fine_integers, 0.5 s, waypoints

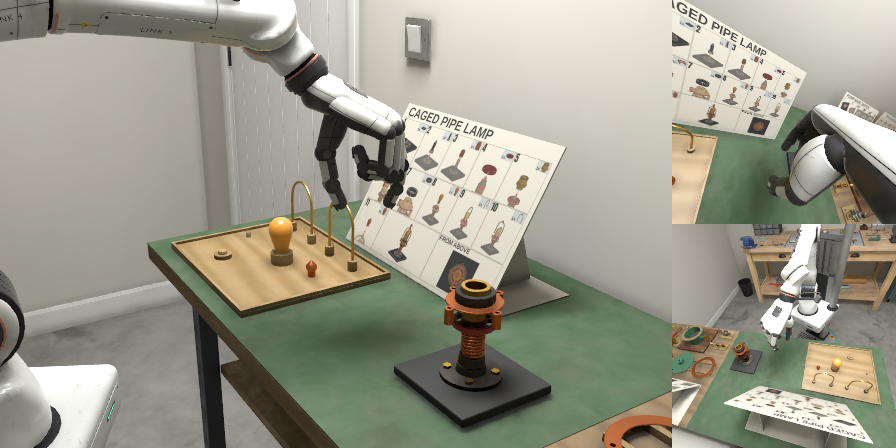R 575 200 207, 1 -1 -100, 100 -1 1, 32, tips 21 30 176, 21 104 178, 9 62 105, -14 57 94, -30 55 84. Camera 477 -853 554, 5 94 -35, 100 -6 -1
57549,19972,20686,22242,22032,29,3180,2141,2967,17613,2145,10394,17765,864,6160,10520,-1422,5719,9385,-3044,5540,8441

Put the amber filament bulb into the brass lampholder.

47451,36269,17410,19940,24278,10,3257,2142,2899,17620,2107,10424,17764,856,6167,10542,-1427,5722,9395,-3010,5545,8460
